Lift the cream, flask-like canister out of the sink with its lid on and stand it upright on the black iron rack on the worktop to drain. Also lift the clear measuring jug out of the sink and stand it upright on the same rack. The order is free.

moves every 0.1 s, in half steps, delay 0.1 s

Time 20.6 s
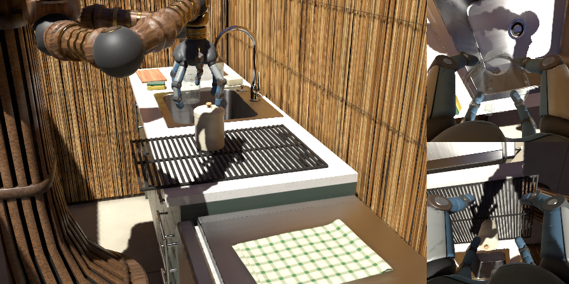C522 R487603597500600500422500562139t500421679i579500679m500579679r421500679e447548501 L466640804501600500571499430108t500565679i569500679m500437679r442500679e467562701

L479396475e499450473
Re504502502 L483404457e495452458
L489414439e490458440
L498434420e484466422
L507454406e477476408
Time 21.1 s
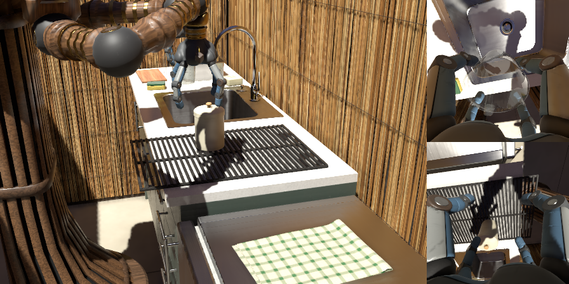C522 R487603597500600500422500562139t500421679i579500679m500579679r421500679e447548501 L462614792501600500571499430108t500565679i569500679m500437679r442500679e466548691

L513476398e472496401
L516494395e465506395
L521506395e460512397
L522510396e455514402
L526512397e452512409
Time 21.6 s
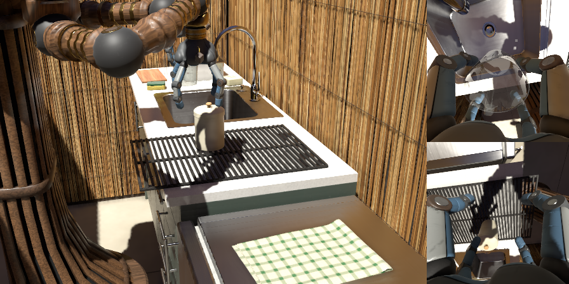C522 R487603597500600500422500562139t500421679i579500679m500579679r421500679e448548502 L467611763500600500571500430108t500565679i569500679m500437679r442500679e457546663

L528514398e449510416
L533512401e447512420
L537510402e446514426
L543512403e448510436
L547512405e454512447
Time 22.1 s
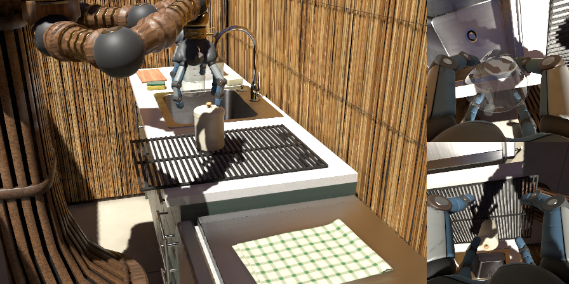C522 R487603597500600500422500562139t500421679i579500679m500579679r421500679e448548502 L476615735500600500571500430108t500565679i569500679m500437679r442500679e442550639

L551508409e459510456
L554512413e465508466
R496500503 L561512416e473510474
L567506419e480502482
L570506422e488502488
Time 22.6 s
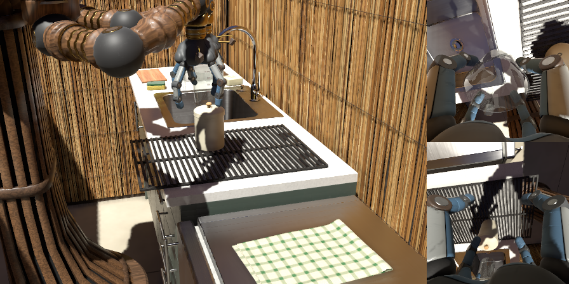C522 R487603597500600500422500562139t500421679i579500679m500579679r421500679e448548502 L492618710500600500571500430108t500565679i569500679m500437679r442500679e431552627

L574506427e497502496
L577506430e505504504
L579506431e511502510
L581508432e516504514
L580512434e520506518
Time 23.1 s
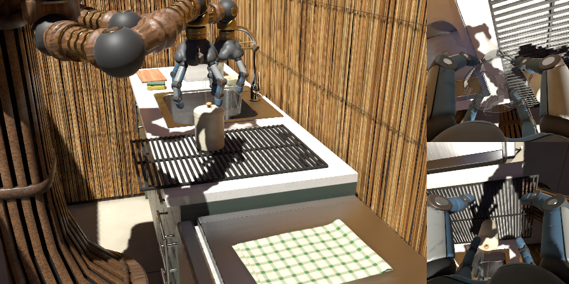C522 R487603597500600500422500562139t500421679i579500679m500579679r421500679e448548502 L513621689499600500571501430108t500565679i569500679m500437679r442500679e430553627

Re502506501 L578514433e525508523
Re500496500 L575516429e529512527
L573524430e527510528
L567530432e530516534
L555528440e526514530
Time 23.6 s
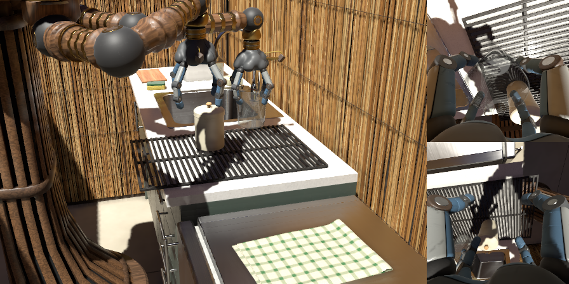C522 R487603597500600500422500562139t500421679i579500679m500579679r421500679e448548502 L535627669499600500571501430108t500565679i569500679m500437679r442500679e436555632

L539526450
L526524464
L517512477
L506506492
hold
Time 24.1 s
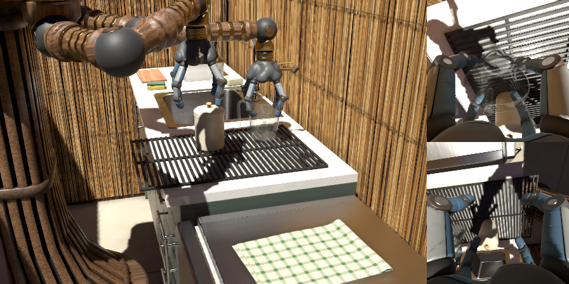C522 R487603597500600500422500562139t500421679i579500679m500579679r421500679e448548502 L544633657500600500571500430108t500565679i569500679m500437679r442500679e440559638

hold
hold
Li486501498m498516497
hold
L496500503
L496504503
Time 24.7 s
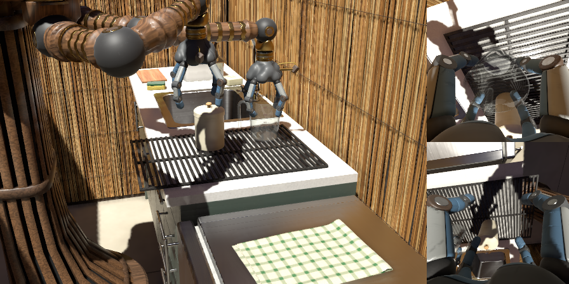C522 R487603597500600500422500562139t500421679i579500679m500579679r421500679e448548502 L544633657500600500571500430108t500565679i569500679m500437679r442500679e440559638

L496508503
L497510501
L497510501
L496508503
L496508503
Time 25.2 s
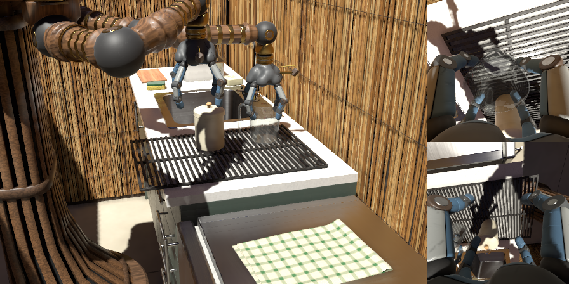C522 R487603597500600500422500562139t500421679i579500679m500579679r421500679e448548502 L544637657500600500571500430108t500565679i569500679m500437679r442500679e441561638

L497508501
L497498501
hold
L497498501
hold
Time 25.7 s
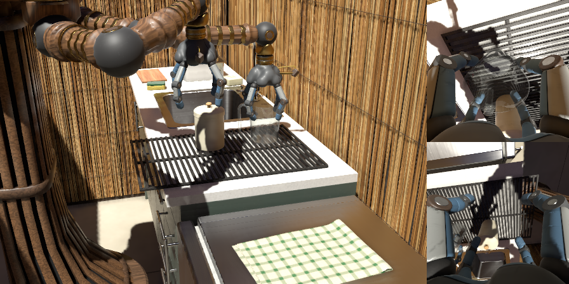C522 R487603597500600500422500562139t500421679i579500679m500579679r421500679e448548502 L544637658500600500571500430108t500565679i569500678m500437679r442500679e441561638

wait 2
L496498500t500490499i488501499m499514498r512499498
L496500500t500496499i495501499m499506499r506499499
Lt500501500i501500500m500499500r499500500
Lt500501500
Lt500502500i501500500m500499500r498500500
Lt500502500i502500500m500498500r498500500
Lt500504500i504500500m500496500r496500500
L496496503t500509500i509500500m500489500r485500500
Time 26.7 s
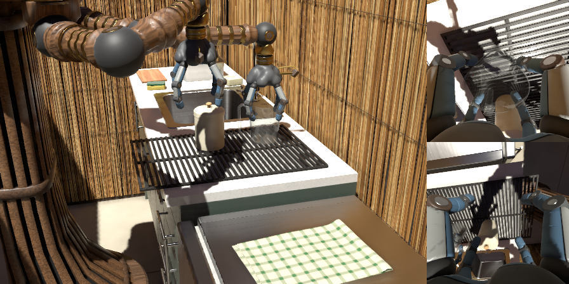C522 R487603597500600500422500562139t500421679i579500679m500579679r421500679e448548502 L544637657500600500571500430113t500567679i571500678m500435679r439500679e440561638

L496480503t500513500i514500500m500485500r481500500
L497460501t500516500i517500500m500482500r478500500
L497440501i512500500m500487500r485500500
L494428504i505500500
L481418507i499500500e498458495
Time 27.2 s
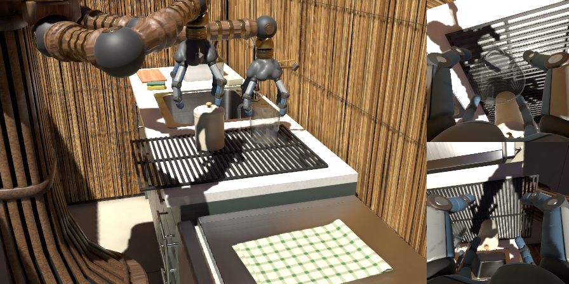C522 R487603597500600500422500562139t500421679i579500679m500579679r421500679e448548502 L544630657500600500571499430150t500585679i589500679m500416679r416500679e440558637

L462416511e486454482
L441424517i498500500m500499500e469464468
L426440521e461476462
L429454520e462478467
L440466516
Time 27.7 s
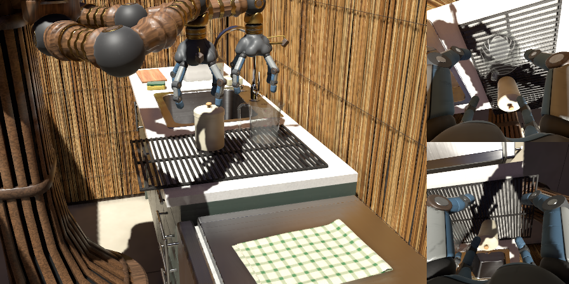C522 R487603597500600500422500562139t500421679i579500679m500579679r421500679e448548502 L533609661501600499571498430154t500587679i588500679m500413679r413500679e432548629

L456476513
L469486510
L481494507
L492496503
hold
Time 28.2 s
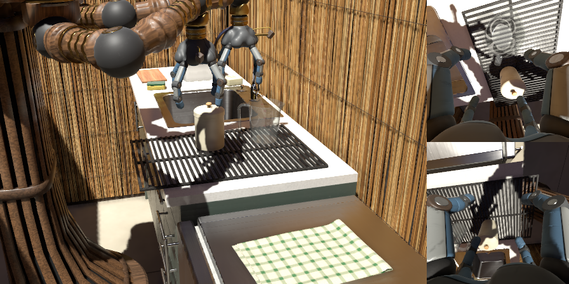C522 R487603597500600500422500562139t500421679i579500679m500579679r421500679e448548502 L522604663501600499571499430154t500587679i588500679m500413679r413500679e426545624

hold
hold
hold
hold
hold
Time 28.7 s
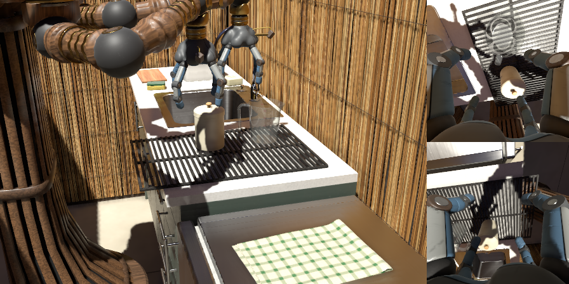C522 R487603597500600500422500562139t500421679i579500679m500579679r421500679e448548502 L522604663500600500571500430154t500587679i588500679m500413679r413500679e426545624

hold
hold
hold
hold
hold
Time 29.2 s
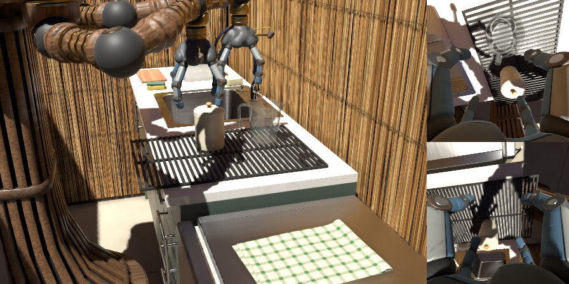C522 R487603597500600500422500562139t500421679i579500679m500579679r421500679e448548502 L522604663500600500571500430154t500587679i588500679m500413679r413500679e426545624

done
